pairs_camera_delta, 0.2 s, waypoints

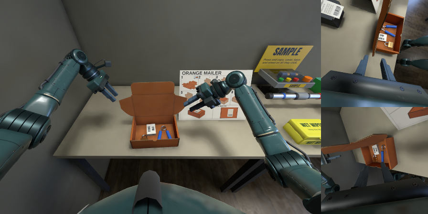R 132 -3 584, -71 45 55, 71 51 49, 36. L -226 -51 620, 49 65 59, 6 65 -76, 36. Base. Head -4 43. Camera 609, 0 -73 -68

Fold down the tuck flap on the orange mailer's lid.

R: position x=+5 y=-14 z=+0 rotation rx=-13.0 ry=-1.9 rz=+7.1 | L: position x=-2 y=-3 z=+4 rotation rx=+0.6 ry=+2.5 rz=+1.4 | base forward=+0 left=+0 turn_left=+0.0
